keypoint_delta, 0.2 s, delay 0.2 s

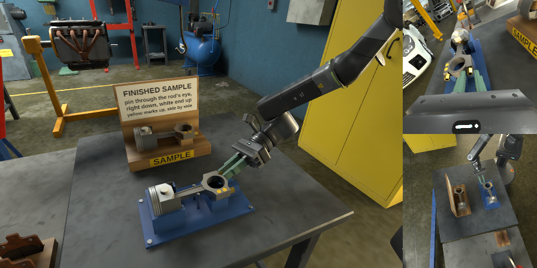R 70 409 462, -77 43 -46, -37 29 88, 19. Base. Camera 465, 0 52 85, 100 -1 0

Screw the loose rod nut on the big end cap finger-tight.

R515504465471523573472467570
